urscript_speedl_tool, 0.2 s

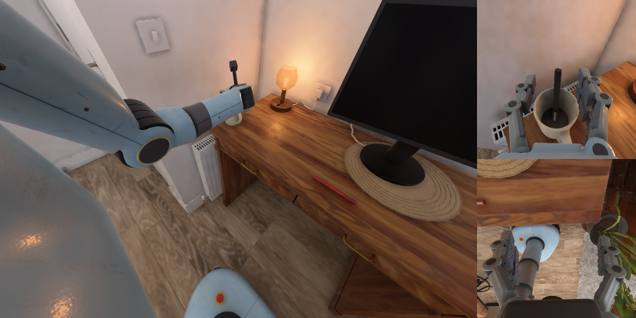R 485 282 65, 0 100 0, 71 0 -71, 104. L -33 316 678, -20 34 92, 98 0 22, 60. Camera 461, 0 74 67, 100 0 0

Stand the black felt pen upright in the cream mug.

speedl(in_tool([0.000, 0.000, 0.000, 0.00, 0.00, 0.00]), a=5) # right
rq_move(0) # right
speedl(in_tool([0.054, -0.001, -0.173, 0.01, -0.61, 0.01]), a=5) # left
rq_move(46) # left
